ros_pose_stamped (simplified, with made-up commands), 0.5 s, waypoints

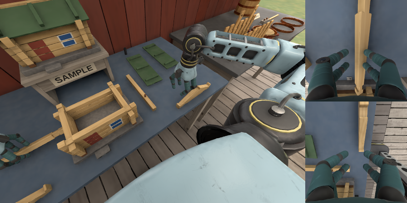R 339 -360 928, 0 0 -100, -100 -3 0, 34, tips 19 -25 131, 19 25 131, -19 25 131, -19 -26 131. L 492 314 846, 0 -8 -100, 100 -3 1, 33, tips 19 25 131, 19 -25 131, -19 -25 131, -19 25 131. Base. Camera 112 -42 1337, 48 -33 -81, -57 -82 0
right_pose: {position: {x: 0.3388, y: -0.3597, z: 0.9280}, orientation: {x: -0.717, y: 0.698, z: 0.000, w: 0.000}}
right_gripper: {position: 0.0340}
right_thumb: {thumb_x: 0.0188, thumb_y: -0.0250, thumb_z: 0.1306}
right_index: {index_x: 0.0186, index_y: 0.0252, index_z: 0.1307}
right_middle: {middle_x: -0.0186, middle_y: 0.0254, middle_z: 0.1310}
right_ring: {ring_x: -0.0186, ring_y: -0.0256, ring_z: 0.1313}
left_pose: {position: {x: 0.4922, y: 0.3138, z: 0.8464}, orientation: {x: 0.716, y: 0.697, z: -0.028, w: 0.031}}
left_gripper: {position: 0.0335}
left_thumb: {thumb_x: 0.0186, thumb_y: 0.0248, thumb_z: 0.1309}
left_index: {index_x: 0.0186, index_y: -0.0249, index_z: 0.1313}
left_middle: {middle_x: -0.0186, middle_y: -0.0251, middle_z: 0.1309}
left_ring: {ring_x: -0.0186, ring_y: 0.0247, ring_z: 0.1309}
base: {forward: 0.0000, left: 0.0000, turn_left: 0.000}

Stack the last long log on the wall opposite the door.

right_pose: {position: {x: 0.3389, y: -0.3596, z: 0.9281}, orientation: {x: -0.716, y: 0.698, z: 0.000, w: 0.000}}
right_gripper: {position: 0.0342}
right_thumb: {thumb_x: 0.0188, thumb_y: -0.0254, thumb_z: 0.1306}
right_index: {index_x: 0.0186, index_y: 0.0255, index_z: 0.1308}
right_middle: {middle_x: -0.0186, middle_y: 0.0248, middle_z: 0.1306}
right_ring: {ring_x: -0.0186, ring_y: -0.0253, ring_z: 0.1307}
left_pose: {position: {x: 0.4970, y: 0.3133, z: 0.8424}, orientation: {x: 0.716, y: 0.697, z: -0.030, w: 0.029}}
left_gripper: {position: 0.0330}
left_thumb: {thumb_x: 0.0185, thumb_y: 0.0247, thumb_z: 0.1307}
left_index: {index_x: 0.0186, index_y: -0.0244, index_z: 0.1312}
left_middle: {middle_x: -0.0186, middle_y: -0.0249, middle_z: 0.1309}
left_ring: {ring_x: -0.0186, ring_y: 0.0247, ring_z: 0.1308}
base: {forward: 0.0003, left: 0.0002, turn_left: 0.000}
